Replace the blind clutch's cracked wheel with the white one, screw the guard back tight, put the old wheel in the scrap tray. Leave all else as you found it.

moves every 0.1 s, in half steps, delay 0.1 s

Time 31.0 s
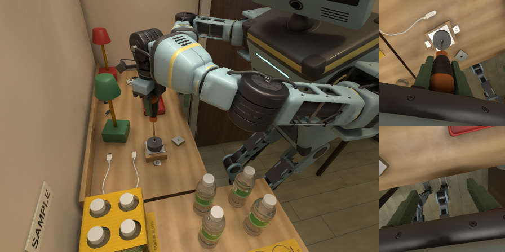C543 R502635437500600500474500597083e500579514 L476609382500600500533500594029e537561334

L500510500501388498500e501498498
L500510500501388498500e501500498
L500510500501388498500e501500498
L500510500500388500500e502500496
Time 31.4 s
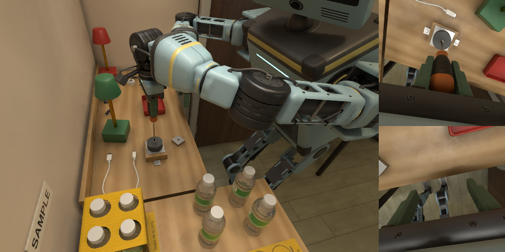C543 R502635437500600500474500597083e500579514 L477609382500600500443500582029e537559334

L500510500500388500500e502500496
L500510500500388500500e502500496
L500510500501388498500e504496495
L500510500501396498500e504494497
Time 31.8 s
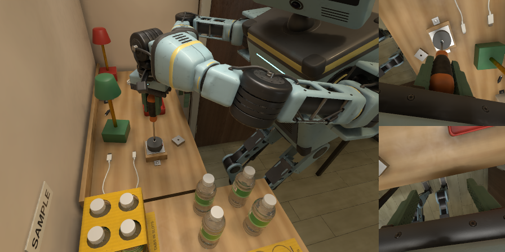C543 R502635437500600500474500597083e500579514 L477609382500600500401500513029e537557334

L502510501500434500500
L502510501500476500500
L500510500
hold
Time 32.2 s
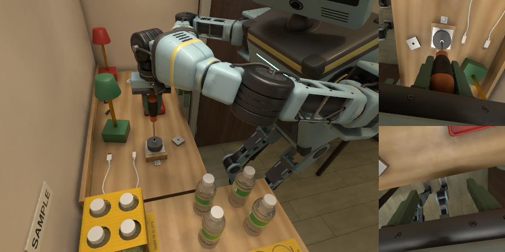C543 R502635437500600500474500597083e500579514 L477609382500600500401500484029e537557334

L500508500500504500500
L500494500500526500500
L500482500500556500500
L500480500500584500500
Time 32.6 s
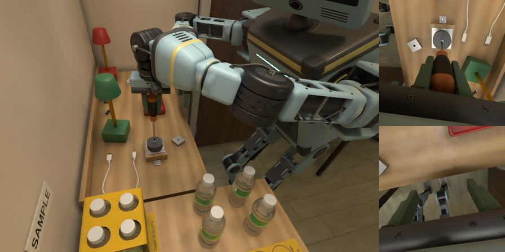C543 R502635437500600500474500597083e500579514 L477608382500600500400500498029e538557334

L499492502500604500500e497502505
L497500501500612500500e497502505
L497500501500614500500
L500500500500614500500
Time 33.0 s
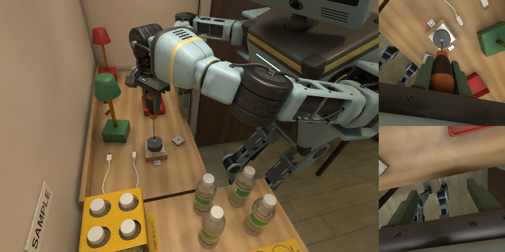C543 R502635437500600500474500597083e500579514 L477606382500600500428500569029e537557334

L500500500500614500500e500506500
L500500500500614500500
L499500502500614500500
L499502502500614500500e499506502
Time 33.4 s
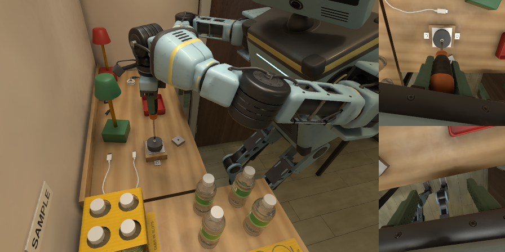C543 R502635437500600500474500597083e500579514 L477606382500600500517500599029e537559335

L499500502500614500500
L502498501501614503500e499500497
L502500501502614501500
L502500501500614500500
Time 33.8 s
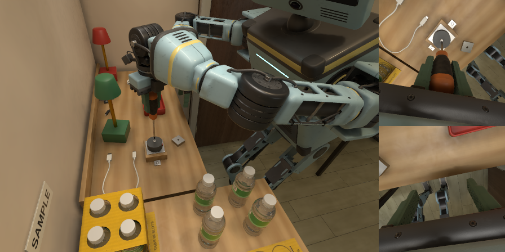C543 R502635437500600500474500597083e500579514 L477606382500600500580500560029e537560335

L501502503499614502500e496504503
L502500501499616502500
L501498498500614500500
L501498498500614500500e500500500
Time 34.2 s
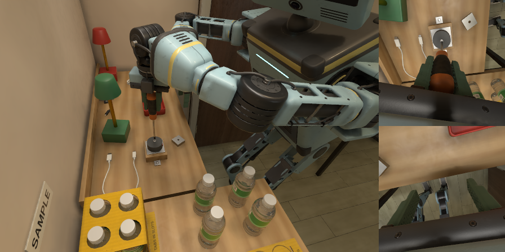C543 R502635437500600500474500597083e500579514 L477606383500600500594500467029e536562335

L500500500500614500500
L502500501500614500500
L502502501502614501500e499504497
L501504498502614501500
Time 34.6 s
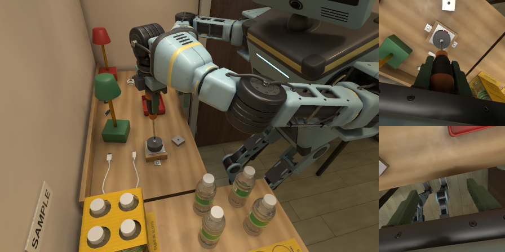C543 R502635437500600500474500597083e500579514 L477606383500600500536500407029e536562334

L501508498500606500500
L501512498500566500500e502502496
L500512500e502500496
L500510500500490500500
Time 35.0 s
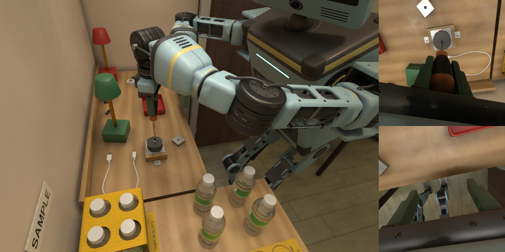C543 R502635437500600500474500597083e500578514 L477609382500600500485500401029e536563334

L500514500500472500500
L500512500500450500500
L500512500501428498500
L497510501501408498500e499502502
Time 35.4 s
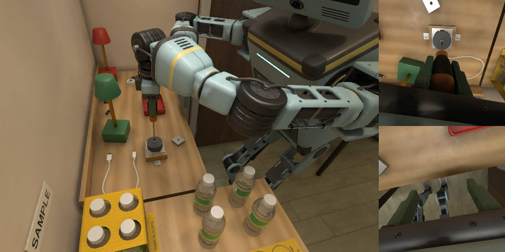C543 R502635437500600500474500597083e500579514 L477609382499600500513500401029e537563334

L499510502501394498500e500500500
L499510502501388498500e500498500
L499510502501388498500
L497510501501388498500
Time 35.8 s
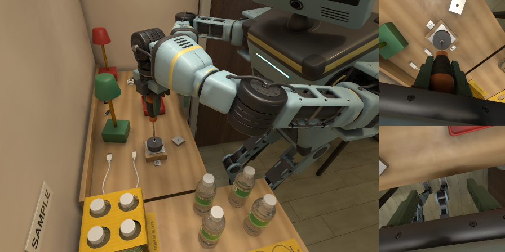C543 R502635437500600500474500597083e500579514 L477609383499600500585500448029e537562334

L498510499501388498500
L498510499501388498500e501502498
L498510499501388498500e500496500
L500510500501388498500e501496498
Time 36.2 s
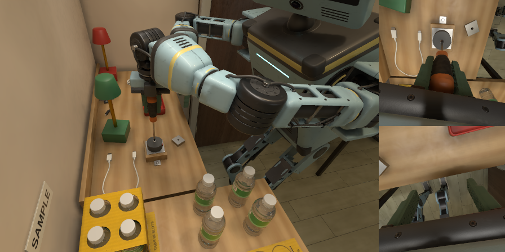C543 R502635437500600500474500597083e500579514 L477609382500600500596500529029e536562334

L500510500501388498500
L500510500501388498500
L498510499501388498500
L500510500501388498500e501498498
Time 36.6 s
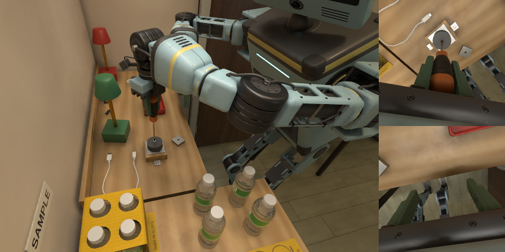C543 R502635437500600500474500597083e500579514 L477609382500600500552500585029e537562334

L500510500501388498500e501496498
L500510500501388498500e501500498
L500510500501388498500e501500498
L500510500501388498500e501500498
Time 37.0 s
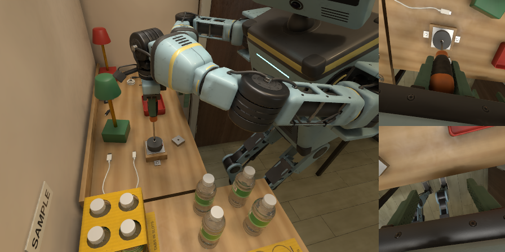C543 R502635437499600500474500597083e500579514 L477609382500600500471500596029e537560334

L500510500501388498500e502502496
L502510501500388500500e503500495
L502510501500388500500e502496496
L500510500501388498500
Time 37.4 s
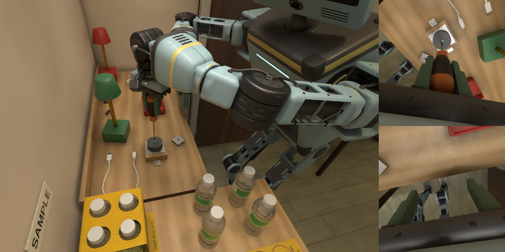C543 R502635437499600500474500597083e500579514 L477609382500600500406500533029e537559334

L500510500501394498500
L500510500500434500500
L500510500500476500500
hold
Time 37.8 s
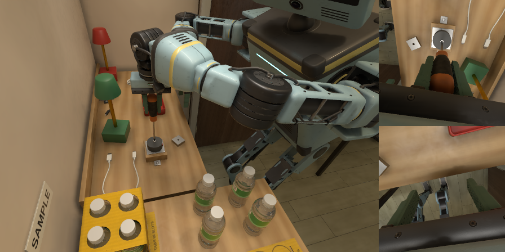C543 R502635437500600500474500597083e500579514 L477609382500600500401500485029e537558334

L500510500
L500508500500504500500
L500494500501528498500
L498482499501556498500
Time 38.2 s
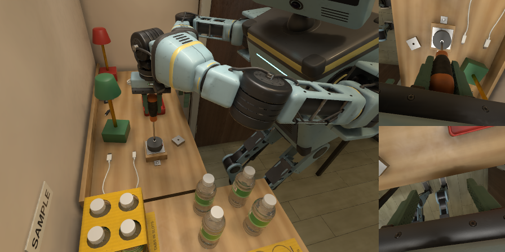C543 R502635437500600500474500597083e500579514 L477609382500600500401500488029e537559334

L500480500500582500500e501490503
L500490500501602503500e500492500
L500498500500612500500e500506500
L498502499500614500500
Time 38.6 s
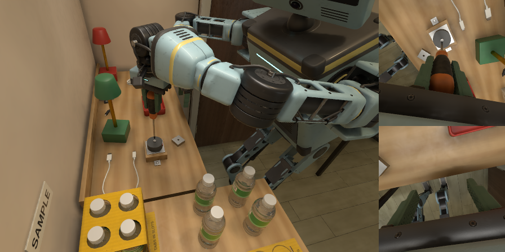C543 R502635437500600500474500597083e500579514 L477606382500600500421500561029e537558334

L497502501500614500500e499506502
L499500502500614500500
L501500503500614500500
L499500502500616500500e502502501
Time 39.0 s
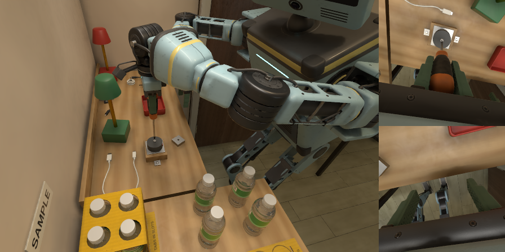C543 R502635437500600500474500597083e500579514 L477606382500600500484500599029e537559334

L500500500500616500500
L500500500499614502500
L499502502500614500500e503504499
L499498502500614500500
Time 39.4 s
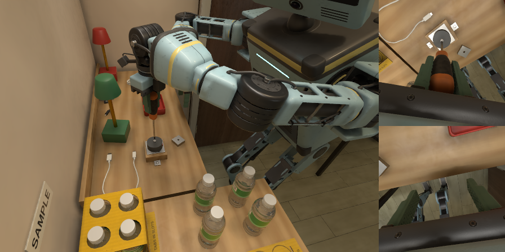C543 R502635437500600500474500597083e500579514 L477606382500600500566500575029e537561335

L501498503500614500500
L502500501500614500500e500500500
L502500501502614501500
L502500501502614501500
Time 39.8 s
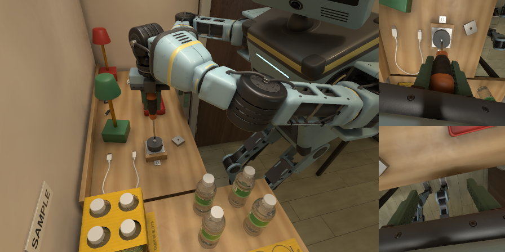C543 R502635437500600500474500597083e500579514 L477606383500600500600500499029e536561335

L501500498499614502500
L501500498499614502500e502498496
L502500501500614500500
L502500501500614500500
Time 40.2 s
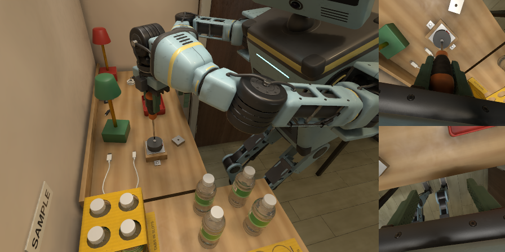C543 R502635437500600500474500597083e500579514 L477606383500600500555500416029e536562334

L501506498500614500500
L499508497502606501500e500504496
L501510498502566501500
L500510500
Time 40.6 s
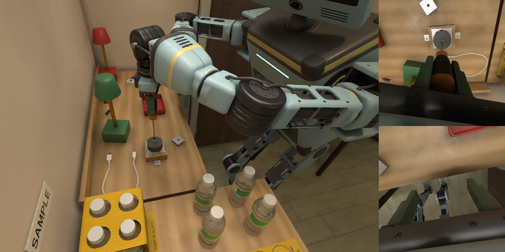C543 R502635437500600500474500597083e500579514 L477608382500600500487500401029e536563334

L500512500500492500500
L500512500500472500500
L499512502500448500500
L499512502501428498500
